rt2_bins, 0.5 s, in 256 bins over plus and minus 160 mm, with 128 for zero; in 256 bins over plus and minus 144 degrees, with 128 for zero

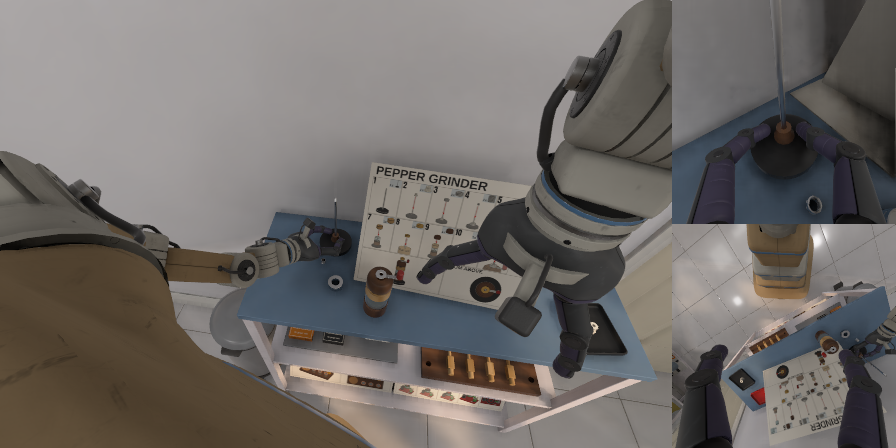R 283 29 406, 0 0 -100, 0 100 0, 126, tips 0 -74 146, 0 74 147. L 474 412 37, 90 -9 -43, -10 -100 0, 29, tips 0 22 146, 0 -24 146. Base. Head 41 49. Camera 74 54 712, 49 43 -76, 66 -75 0

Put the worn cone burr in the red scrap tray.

0 128 128 128 128 128 128 0 128 128 128 128 128 128 129 128 127 128 128 128 234 128 121 128 128 132 128 128 128 128 128 128
